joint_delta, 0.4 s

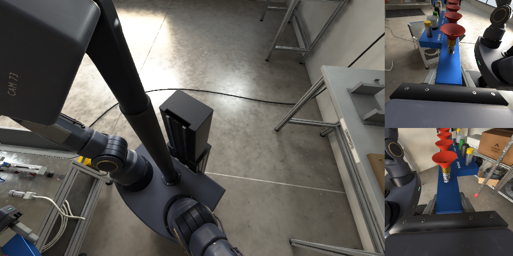R joints 43 18 30 105 31 72 64, 404 -169 160, 0 87 -50, 100 0 -1, 50. L joints 68 27 52 94 17 83 69, 405 265 162, -1 -86 -50, -100 0 1, 50. Torso joints 480. Base. Camera 51 179 735, -40 -30 -87, -60 80 0

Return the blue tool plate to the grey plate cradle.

R504493501505504501493490 L513495505508512496486490 B474519543
